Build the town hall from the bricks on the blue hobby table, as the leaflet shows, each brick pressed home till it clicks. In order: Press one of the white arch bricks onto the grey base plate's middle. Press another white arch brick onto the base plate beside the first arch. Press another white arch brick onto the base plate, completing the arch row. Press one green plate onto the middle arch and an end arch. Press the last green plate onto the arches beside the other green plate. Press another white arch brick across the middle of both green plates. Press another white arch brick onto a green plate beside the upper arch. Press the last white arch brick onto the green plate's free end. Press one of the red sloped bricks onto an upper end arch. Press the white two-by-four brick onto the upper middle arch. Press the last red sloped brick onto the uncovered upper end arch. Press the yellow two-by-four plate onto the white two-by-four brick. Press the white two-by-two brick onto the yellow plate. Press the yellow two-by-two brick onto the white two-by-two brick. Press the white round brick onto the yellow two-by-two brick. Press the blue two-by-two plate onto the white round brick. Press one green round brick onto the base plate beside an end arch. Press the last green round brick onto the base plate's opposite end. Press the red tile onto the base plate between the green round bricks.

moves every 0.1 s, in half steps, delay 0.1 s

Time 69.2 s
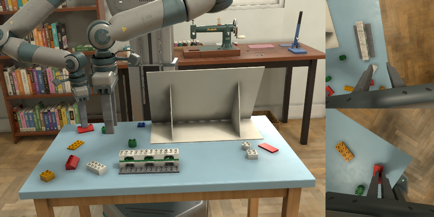C521 R414634561500600500462500593009e337547590 L456593463500600501498501400046e533505494

R502502501 L469448455
R505490499 L481468474
R512474491
R529456476500502500500e515498460
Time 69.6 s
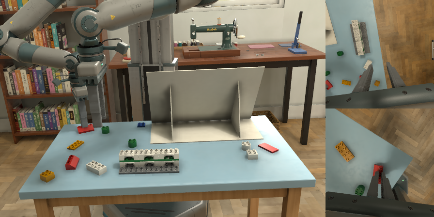C521 R414633560500600500462500593009e337547590 L452587457500600500498500400046e527502494

R547440458500506500500e529502438
R565432439500510500500e546508418
R581428425500512500500e564514403
R590428414500514500500
